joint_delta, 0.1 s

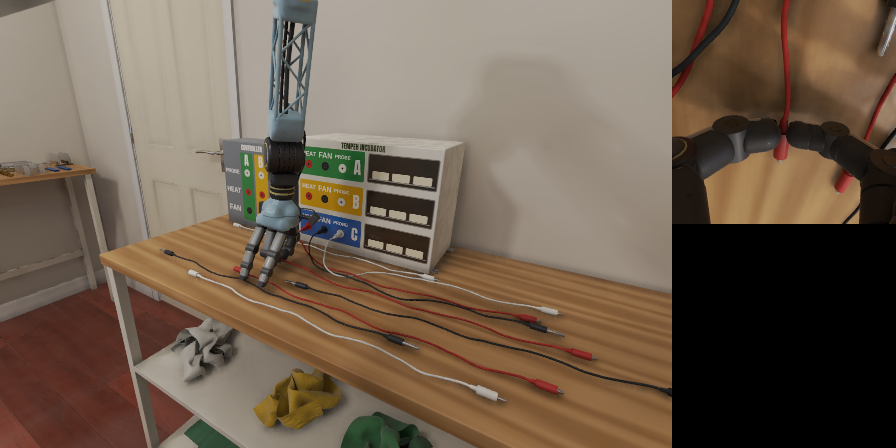R joints -8 76 12 96 -43 12 -134, 635 204 838, -2 6 -100, -99 -13 1, 3, tips 0 -15 157, 30 118 163, 0 12 159, -30 107 170. Torso joints 836. Camera 39 -326 1222, 81 49 -33, 53 -85 3

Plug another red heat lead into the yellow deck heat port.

R501481499518499498503497t500521487i500492506m500468477r500492505
